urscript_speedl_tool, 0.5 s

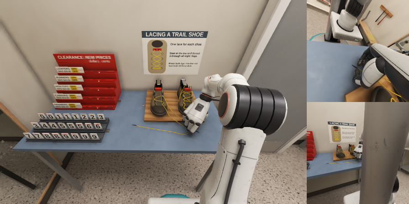R 242 590 457, -1 100 0, -67 -1 -74, 3, tips 24 49 155, 25 85 156, 8 61 105, -14 57 94, -30 56 84. Base. Camera 587, 0 63 78, 100 0 0

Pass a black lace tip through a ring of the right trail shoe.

speedl(in_tool([0.000, 0.000, 0.000, 0.00, 0.00, 0.00]), a=5)
rq_move(255)
set_thumb([0.001, 0.014, 0.000])
set_index([0.000, -0.014, 0.000])
set_middle([0.000, 0.000, 0.000])
set_ring([0.000, 0.000, 0.000])
set_little([0.000, 0.000, 0.000])
set_base([0.000, 0.000, 0.000])
